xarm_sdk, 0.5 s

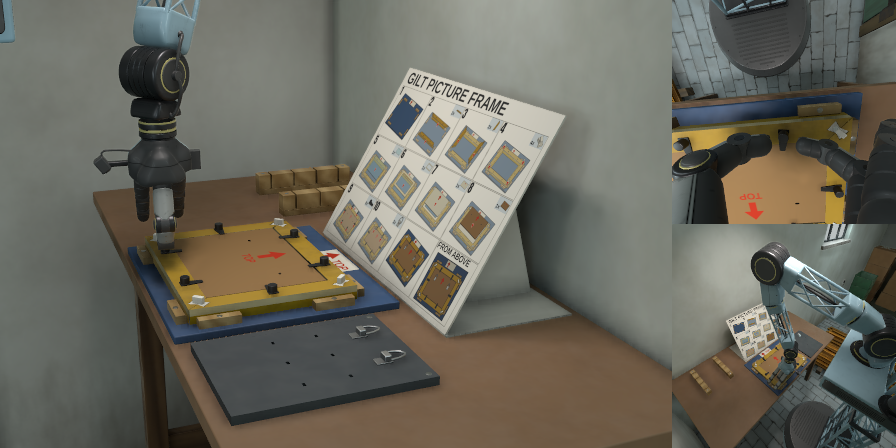R 398 74 46, 0 0 -100, 23 97 0, 28, tips 0 -27 158, 30 122 159, 0 25 160, -30 124 157. Base. Camera 26 -1308 538, 42 85 -31, 90 -45 0
arm.set_servo_cartesian([398.0, 74.2, 46.3, -179.9, 0.1, 166.9])
arm.set_gripper_position(156)
arm.move_thumb(0.0, -26.8, 157.7)
arm.move_index(30.3, 122.3, 159.2)
arm.move_middle(0.0, 24.5, 159.9)
arm.move_ring(-30.3, 124.3, 157.0)
base.move(0.0, 0.0, 0.0)

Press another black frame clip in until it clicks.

arm.set_servo_cartesian([397.9, 73.6, 31.5, -179.9, 0.1, 167.1])
arm.set_gripper_position(157)
arm.move_thumb(0.0, -26.8, 157.8)
arm.move_index(30.3, 125.8, 155.8)
arm.move_middle(0.0, 24.9, 160.0)
arm.move_ring(-30.3, 124.2, 157.1)
